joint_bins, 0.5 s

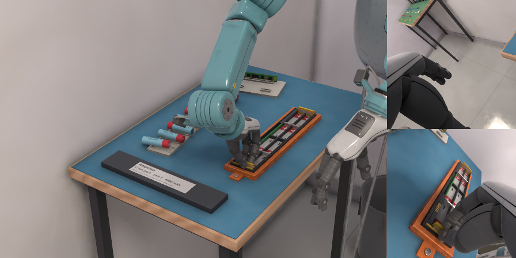R joints 27 30 -59 64 -124 102 12, 250 -306 30, -12 1 -99, -96 -27 11, 0, tips 16 40 123, 21 53 125, 6 53 125. L joints 5 6 -65 104 -28 -84 65, 281 -24 135, 0 0 -100, -100 0 0, 96, tips 15 12 123, 21 -106 124, 4 -106 125. Torso joints 488. Base. Camera 957 497 736, -50 -70 -51, -80 60 -3

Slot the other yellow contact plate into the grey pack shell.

126 134 129 142 130 134 134 0 126 116 136 128 137 133 128 133 131 128 129 128 129 128 128 128 255 128 128 128 128 128 128 128 128 128 128 128 128 128
